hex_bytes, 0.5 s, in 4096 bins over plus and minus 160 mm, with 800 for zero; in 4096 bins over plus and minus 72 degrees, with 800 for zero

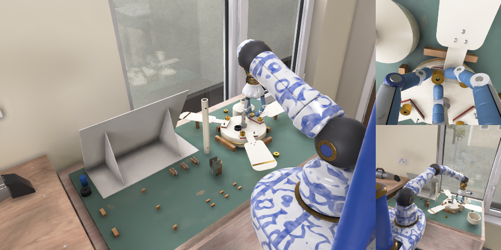R 239 632 1103, 0 100 0, 26 0 -97, 25, tips 0 -21 147, 18 10 146, -18 10 146. Base. Camera 733, -4 52 85, 100 8 0

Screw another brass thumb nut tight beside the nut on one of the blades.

7FA7FE7F48008061F0D0A800800800800800800800800800800800800
